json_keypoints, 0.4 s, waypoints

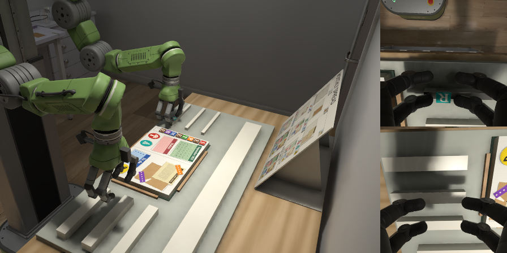R 548 -246 103, 0 0 -100, -1 100 0, 47, tips 18 -31 131, 18 32 131, -18 32 130, -18 -31 131. L 445 228 25, -1 0 -100, -1 100 0, 27, tips 18 22 130, 18 -21 131, -18 -22 130, -18 22 131. Base. Camera 946 -702 657, -35 77 -53, 90 43 5
{"right": {"points": [548.7, -245.8, 223.5, 548.8, -279.3, 103.5, 548.1, -212.4, 103.5], "thumb": [18.1, -31.3, 131.1], "index": [18.4, 31.6, 130.6], "middle": [-18.4, 31.5, 130.4], "ring": [-18.4, -31.5, 130.5]}, "left": {"points": [445.7, 228.4, 145.1, 444.8, 251.4, 25.0, 445.1, 204.5, 25.1], "thumb": [18.0, 21.5, 130.3], "index": [18.4, -21.4, 130.5], "middle": [-18.4, -22.2, 130.3], "ring": [-18.4, 22.4, 130.9]}, "base": [0.0, 0.0, 0.000]}

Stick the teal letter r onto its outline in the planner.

{"right": {"points": [548.6, -245.9, 223.4, 548.7, -279.6, 103.5, 548.0, -212.3, 103.4], "thumb": [17.7, -31.3, 130.3], "index": [18.4, 31.6, 130.7], "middle": [-18.4, 31.3, 130.3], "ring": [-18.4, -31.2, 130.4]}, "left": {"points": [445.4, 228.6, 145.4, 444.9, 246.8, 25.4, 445.2, 209.6, 25.5], "thumb": [18.0, 16.5, 130.3], "index": [18.4, -16.4, 130.5], "middle": [-18.4, -17.2, 130.3], "ring": [-18.4, 17.3, 130.8]}, "base": [-0.2, 0.1, 0.000]}
